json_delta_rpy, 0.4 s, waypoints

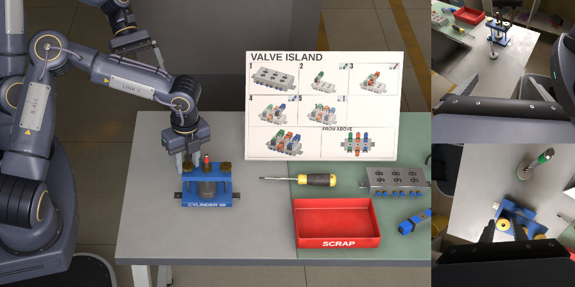R 464 -102 917, 0 0 -100, 97 25 0, 36. L 410 211 978, 16 -74 -65, -98 -16 -6, 110. Base. Camera 245 -1216 2037, 19 71 -68, 97 -26 0

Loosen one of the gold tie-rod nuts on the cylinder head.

{"right": {"position": {"x": 0.3, "y": 0.0, "z": 0.4}, "rotation": {"roll": 0.2, "pitch": 0.0, "yaw": -49.4}, "grip": 0.00}, "left": {"position": {"x": -0.1, "y": 0.0, "z": 0.0}, "rotation": {"roll": 0.1, "pitch": 0.0, "yaw": 0.0}}, "base": {"forward": 0.1, "left": 0.0, "turn_left": 0.0}}
